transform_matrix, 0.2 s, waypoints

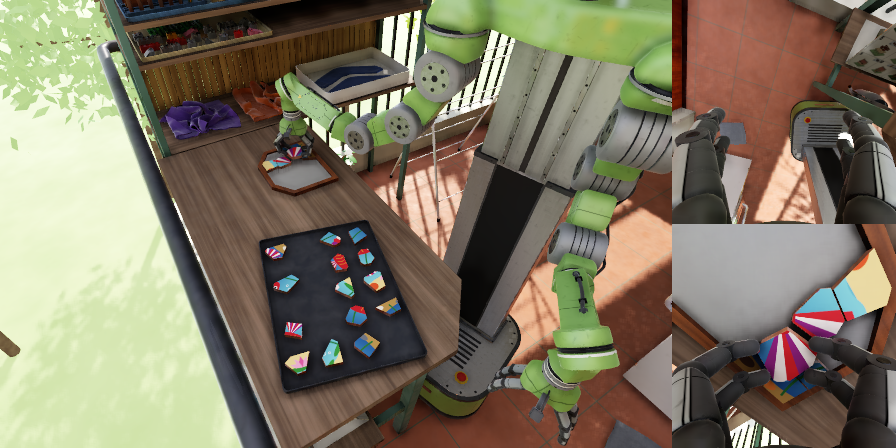R 110 -717 32, 0 0 -100, 56 -83 0, 49, tips 18 -31 132, 18 33 134, -18 29 130, -18 -23 130. L 396 290 39, 0 0 -100, 0 -100 0, 126, tips 18 74 147, 18 -74 147, -18 -74 147, -18 74 147. Base. Camera 875 202 872, -51 -48 -72, -68 73 -1
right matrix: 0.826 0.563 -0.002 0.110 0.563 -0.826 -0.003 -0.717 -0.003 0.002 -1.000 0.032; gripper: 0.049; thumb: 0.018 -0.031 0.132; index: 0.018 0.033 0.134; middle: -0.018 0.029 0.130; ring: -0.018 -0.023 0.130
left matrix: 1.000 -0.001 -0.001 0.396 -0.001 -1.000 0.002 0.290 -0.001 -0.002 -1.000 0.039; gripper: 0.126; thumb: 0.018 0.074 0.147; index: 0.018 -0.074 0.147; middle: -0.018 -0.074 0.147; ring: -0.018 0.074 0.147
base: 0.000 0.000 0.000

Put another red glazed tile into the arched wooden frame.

right matrix: 0.826 0.563 -0.002 0.112 0.563 -0.826 -0.003 -0.717 -0.003 0.002 -1.000 0.031; gripper: 0.034; thumb: 0.018 -0.023 0.128; index: 0.018 0.019 0.130; middle: -0.018 0.016 0.125; ring: -0.018 -0.011 0.124
left matrix: 1.000 -0.001 0.000 0.396 -0.001 -1.000 0.001 0.290 0.000 -0.001 -1.000 0.039
